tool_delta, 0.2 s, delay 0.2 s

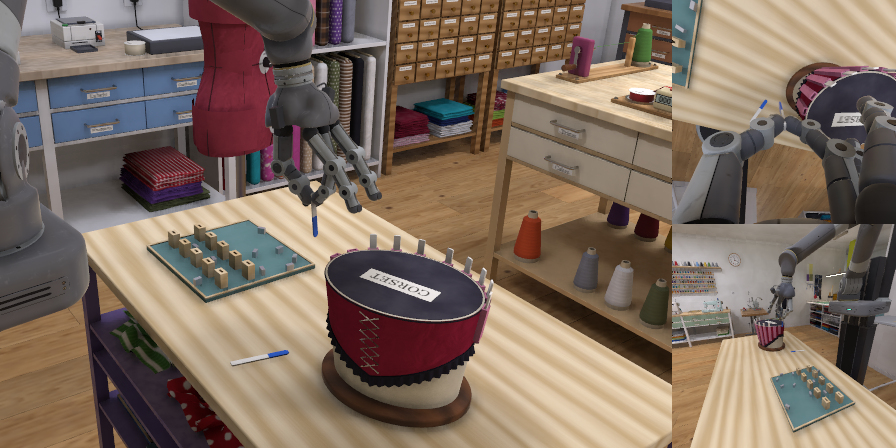R -20 471 1125, 18 98 -11, 83 -21 -52, 0, tips 0 -11 175, 30 95 176, 0 9 177, -30 95 176. Base. Camera 1520, 2 42 91, 100 -4 0

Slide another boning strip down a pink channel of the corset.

R481547505496496518500t500520489i500500500m500468481r500500500 B500500500
